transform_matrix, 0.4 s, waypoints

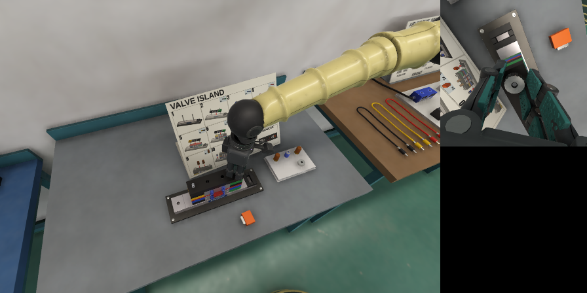R 638 -313 988, 1 1 -100, -21 98 0, 32. Base. Camera 527 -21 1544, 30 -49 -82, -85 -53 2
matrix: -0.978 -0.208 0.011 0.638 -0.208 0.978 0.006 -0.313 -0.012 0.003 -1.000 0.988; gripper: 0.032
base: 0.000 0.000 0.000

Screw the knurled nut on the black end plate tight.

matrix: -0.789 -0.614 0.012 0.639 -0.614 0.789 0.001 -0.312 -0.010 -0.007 -1.000 0.989; gripper: 0.000
